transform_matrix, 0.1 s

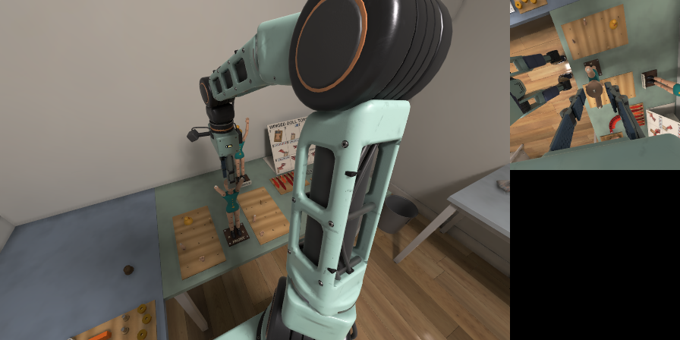R 458 -14 342, 1 -1 -100, 100 0 1, 47. Base. Camera -3 100 766, 70 -32 -64, -41 -91 0
matrix: 0.005 1.000 0.009 0.458 1.000 -0.005 -0.007 -0.014 -0.007 0.009 -1.000 0.342; gripper: 0.047
base: 0.000 0.000 0.000

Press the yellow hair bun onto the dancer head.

matrix: 0.035 0.999 0.009 0.468 0.999 -0.035 -0.007 0.005 -0.007 0.009 -1.000 0.360
